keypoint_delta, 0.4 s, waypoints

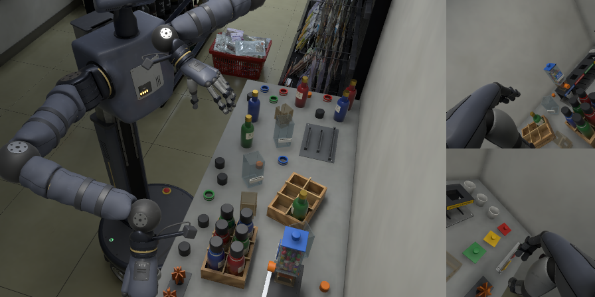R -148 907 406, 0 100 -2, -5 -2 -100, 38, tips 15 20 124, 24 73 125, 6 74 125, -10 41 66, -21 39 60. L -23 688 864, 28 94 -20, -77 34 55, 96, tips 15 12 123, 21 -106 124, 4 -106 125, -13 -107 122, -28 -104 102. Base. Camera 1927, 1 70 71, 100 -2 0

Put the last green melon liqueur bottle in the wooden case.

R498500500500500504500500496t500500500i500500500m500500500r500500500l500500500 L499500500500499500500499500 B500500567
